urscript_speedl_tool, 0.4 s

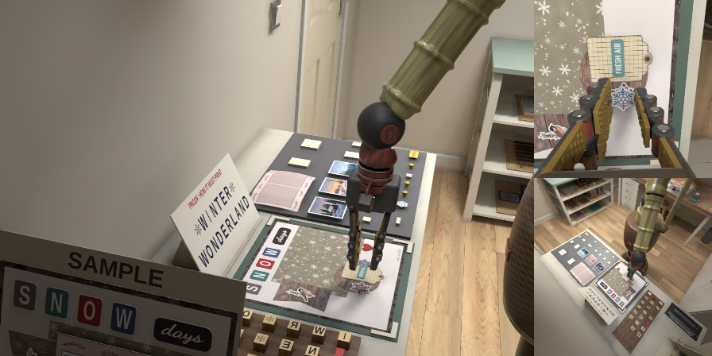R 215 663 976, 1 100 1, 96 -1 -30, 25. Base. Camera 729, 2 45 89, 100 -4 0

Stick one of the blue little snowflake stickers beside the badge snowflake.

speedl(in_tool([-0.142, -0.014, 0.086, 0.00, 0.00, 0.00]), a=5)
rq_move(213)
set_base([0.000, 0.000, 0.000])
